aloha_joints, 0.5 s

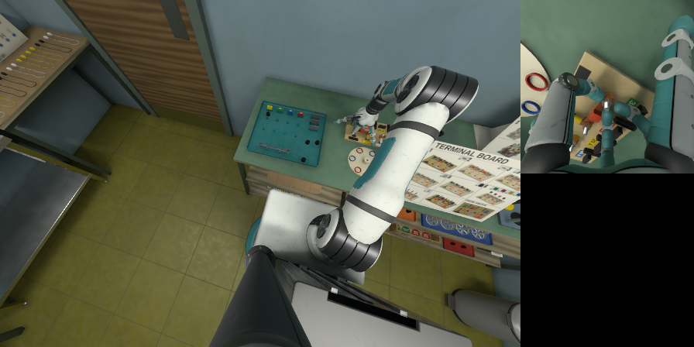R joints 12 55 79 0 46 10, 679 -132 29, 0 0 -100, 93 -37 0, 22, tips 0 -19 132, 109 -35 133, 11 15 132, -11 16 133, -112 -36 130. Torso joints 698. Base. Camera -3 202 818, 35 10 -93, 28 -96 0
[0.211, 0.963, 1.375, -0.003, 0.799, 0.175, 0.14, 0.000, -0.019, 0.132, 0.109, -0.035, 0.133, 0.011, 0.015, 0.132, -0.011, 0.016, 0.133, -0.112, -0.036, 0.130, 0.698, 0.000, 0.000, 0.000]

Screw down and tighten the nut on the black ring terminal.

[0.253, 0.923, 1.362, -0.004, 0.852, -0.055, 0.14, 0.000, -0.019, 0.132, 0.113, -0.036, 0.129, 0.011, 0.015, 0.132, -0.013, 0.015, 0.133, -0.112, -0.036, 0.130, 0.698, 0.000, 0.000, 0.000]
